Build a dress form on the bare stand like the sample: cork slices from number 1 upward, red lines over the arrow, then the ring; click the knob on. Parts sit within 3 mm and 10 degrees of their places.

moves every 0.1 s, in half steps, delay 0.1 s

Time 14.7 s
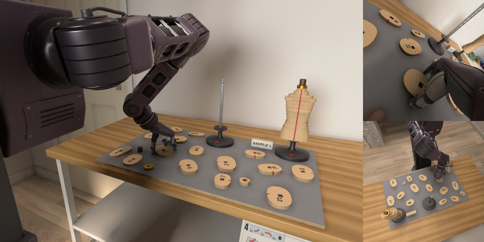C518 R484585431500600500592500538045t512499605i512579605m505536562r492534556l482532550e505492407

hold
hold
R497502500t500504500i500495500
R496496498
R494494500
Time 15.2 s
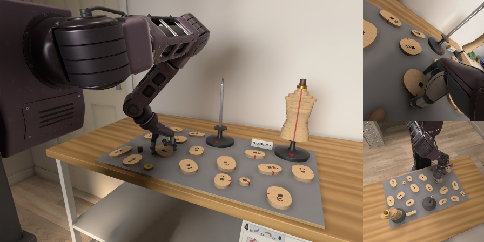C518 R484585431500600500592500539044t513501605i512578605m505536562r492534556l482532550e505492407

Rt500504500i500494500e494492502
Ri500495500
R499498498t500503500i500495500
Rt500501500i501497500
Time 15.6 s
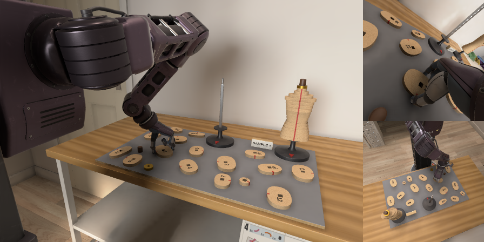C518 R484584431500600500592500539037t513505605i512572605m505536562r492534556l482532550e504491407

Rt500506500i501493500m500500499r500500498l500500499
R497496500500498500500t501512500i501488500m500500497l500500498
R497484500500492500500t501514499i501487499r500500497
R496472501500482500500t501515499i501486499m500500497l501500498
